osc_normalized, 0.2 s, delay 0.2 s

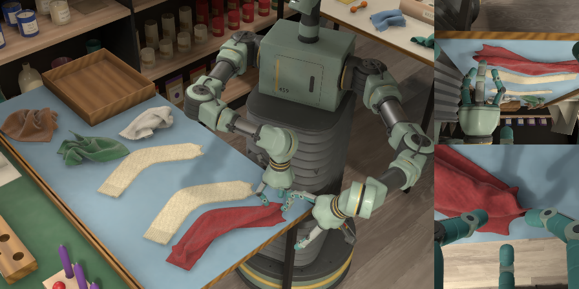R 450 79 55, 0 0 -100, -53 85 0, 46, tips 0 -31 146, 27 16 147, -26 15 147. L 564 209 147, -22 -57 -79, 95 6 -30, 142, tips 0 82 147, 71 -41 146, -71 -41 147. Base. Camera 1600 472 1315, -68 -35 -65, -44 90 -2

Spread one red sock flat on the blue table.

[0.001, -0.009, -0.070, -0.038, -0.017, -0.001, 0.35, 0.000, 0.000, 0.000, 0.000, 0.000, 0.000, 0.000, 0.000, 0.000, 0.000, 0.000, 0.000, 0.000, 0.000, 0.000, -1.00, 0.000, 0.000, 0.000, 0.000, 0.000, 0.000, 0.000, 0.000, 0.000, 0.000, 0.000, 0.000]
